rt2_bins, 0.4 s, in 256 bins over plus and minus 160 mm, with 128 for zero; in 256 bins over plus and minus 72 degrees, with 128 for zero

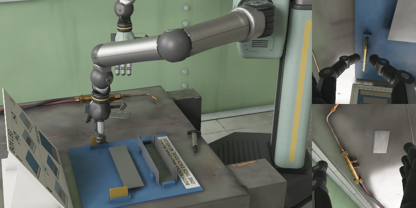R 559 -3 654, 0 0 -100, 0 100 0, 126, tips 0 -75 145, 23 74 147, 0 74 147, -23 74 147. L 609 342 510, 12 -3 -99, -38 92 -8, 15, tips 0 18 145, 23 -102 130, 0 -14 147, -23 -100 131. Base. Camera 238 1800 1330, 10 -90 -42, -99 -11 -1

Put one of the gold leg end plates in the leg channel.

0 128 128 128 128 128 128 0 128 128 128 128 128 128 128 128 128 128 128 128 128 128 128 128 128 128 247 128 121 128 128 128 128 128 136 126 128 126 127 128 128 128
